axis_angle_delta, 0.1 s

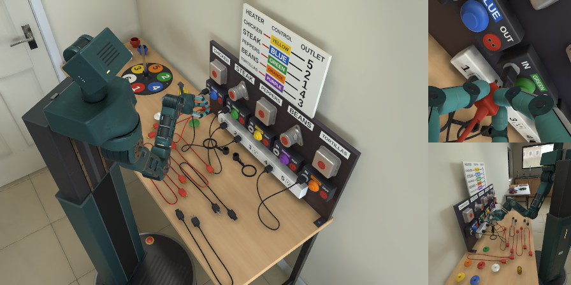R 108 556 223, 54 69 -49, 83 -36 42, 12, tips 0 -21 151, 1 0 150, -18 10 150. Base. Camera 603 -570 1308, -25 63 -73, 92 38 1

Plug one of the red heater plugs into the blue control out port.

position: 0.0 4.8 -1.8; rotation: -0.05 -0.10 0.99 5.9; gripper: 0.1; thumb: -0.1 2.2 -1.1; index: -1.6 -0.9 -1.2; middle: 2.5 -2.0 -1.9
